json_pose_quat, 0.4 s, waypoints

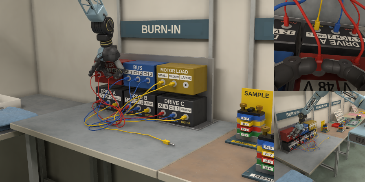R 895 186 1043, 28 15 -95, -27 96 7, 6, tips 0 -16 157, 30 125 156, 0 13 159, -30 126 156. Camera -127 -1266 1330, 62 76 -20, 77 -63 -3
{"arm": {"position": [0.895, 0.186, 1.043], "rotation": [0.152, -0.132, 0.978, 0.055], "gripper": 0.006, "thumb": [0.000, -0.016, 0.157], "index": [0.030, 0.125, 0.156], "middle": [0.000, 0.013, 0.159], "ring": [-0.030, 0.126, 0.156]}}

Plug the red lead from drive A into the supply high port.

{"arm": {"position": [0.882, 0.184, 1.040], "rotation": [0.152, -0.115, 0.980, 0.059], "gripper": 0.009, "thumb": [0.000, -0.018, 0.157], "middle": [0.000, 0.015, 0.159], "ring": [-0.030, 0.122, 0.159]}}
